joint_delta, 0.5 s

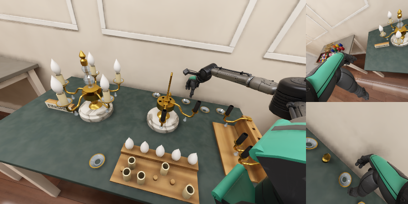R joints 96 81 -101 69 75 -43 33, 535 -645 95, 1 0 -100, 82 -57 1, 70, tips 15 4 124, 24 89 125, 6 89 125, -10 40 66, -22 39 60. L joints 104 54 -44 85 77 -104 12, 536 327 465, -1 0 -100, -98 21 1, 96, tips 15 12 123, 21 -106 124, 4 -106 125, -13 -107 122, -28 -104 102. Torso joints 217. Base. Head -34 32. Camera 144 -51 517, 61 -48 -63, -56 -83 9

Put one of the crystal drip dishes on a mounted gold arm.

R446474486468506565520500t500500500i500500500m500500500r500500500l500500500 B500500500
